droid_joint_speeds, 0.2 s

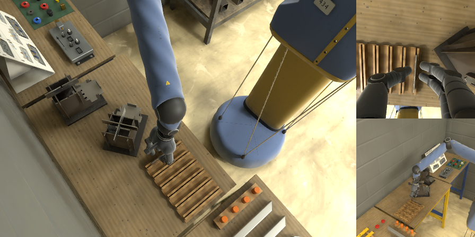R joints 95 30 -117 98 -63 -7 -106, 801 -150 112, 13 -2 -99, -11 -99 0, 18, tips 0 -21 176, 15 19 178, -15 19 178. Torso joints 867. Base. Camera 1037 78 1187, -34 -24 -91, -70 71 8

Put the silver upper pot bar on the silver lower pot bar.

[-0.05, -0.01, -0.01, -0.03, 0.03, -0.03, -0.01, 0.88, 0.000, 0.000, 0.000, 0.000, 0.000, 0.000, 0.000, 0.000, 0.000, 0.000, 0.000, 0.000, 0.00]
